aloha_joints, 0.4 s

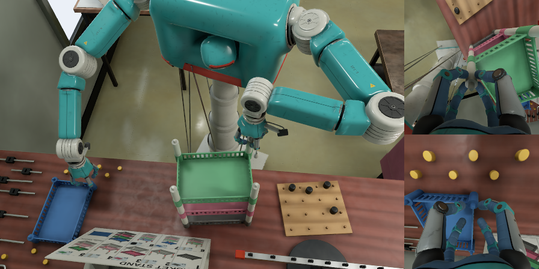R joints 56 38 -79 50 77 -55 -37, 554 -344 80, 11 -4 -99, 45 89 2, 35, tips 0 -24 123, 24 0 123, 0 25 123, -25 0 123. L joints 70 64 -67 138 -92 88 129, 301 211 350, 0 0 -100, 76 65 0, 19, tips 0 16 121, 16 0 121, 0 -17 121, -16 0 121. Torso joints 604. Base. Camera 788 326 1168, -46 -27 -85, -42 91 -6
[1.230, 1.121, -1.164, 2.413, -1.608, 1.539, 2.244, 0.15, 0.000, 0.016, 0.121, 0.016, 0.000, 0.121, 0.000, -0.017, 0.121, -0.016, 0.000, 0.121, 0.977, 0.663, -1.387, 0.877, 1.352, -0.967, -0.641, 0.28, 0.000, -0.024, 0.123, 0.024, 0.000, 0.123, 0.000, 0.025, 0.123, -0.025, 0.000, 0.123, 0.604, 0.000, 0.000, 0.000]

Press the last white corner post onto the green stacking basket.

[1.261, 1.134, -1.134, 2.417, -1.553, 1.556, 2.243, 0.18, 0.000, 0.018, 0.120, 0.018, 0.000, 0.120, 0.000, -0.017, 0.120, -0.017, 0.000, 0.120, 0.971, 0.645, -1.385, 0.848, 1.353, -0.959, -0.650, 0.28, 0.000, -0.024, 0.123, 0.024, 0.000, 0.123, 0.000, 0.024, 0.123, -0.024, 0.000, 0.123, 0.604, 0.000, 0.000, 0.000]
